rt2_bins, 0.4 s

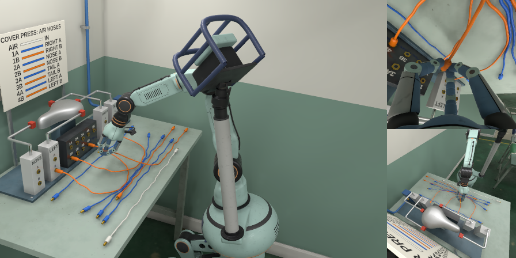R 483 110 111, 34 12 -93, -37 93 -2, 6, tips 0 -24 146, 1 0 145, -8 1 148. Base. Camera -205 1296 919, 23 -87 -44, -95 -30 10

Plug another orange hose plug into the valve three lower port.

0 174 99 115 130 129 71 213 128 131 126 125 126 124 131 126 123 128 128 128
